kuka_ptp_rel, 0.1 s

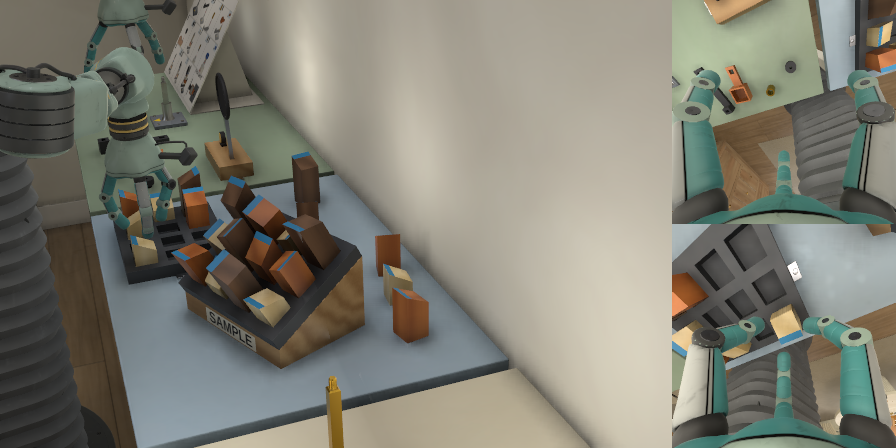R joints 83 76 -94 134 -129 99 8, 331 -339 91, 1 2 -100, -93 -36 -2, 51, tips 0 -34 147, 29 17 146, -29 16 147. L joints 105 19 -92 103 -111 109 -41, 446 34 241, 0 0 -100, 0 -100 0, 142, tips 0 82 147, 71 -41 147, -71 -41 147. Torso joints 339. Base. Camera 5 -1627 681, 42 80 -43, 87 -48 -5

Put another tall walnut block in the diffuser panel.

R: PTP_REL {A1 1.49, A2 -1.41, A3 0.06, A4 -5.09, A5 0.95, A6 1.19, A7 -7.25}
R: GRIP(50.7)
L: PTP_REL {A1 -0.01, A2 -0.02, A3 -0.02, A4 -0.06, A5 0.00, A6 0.00, A7 -0.04}
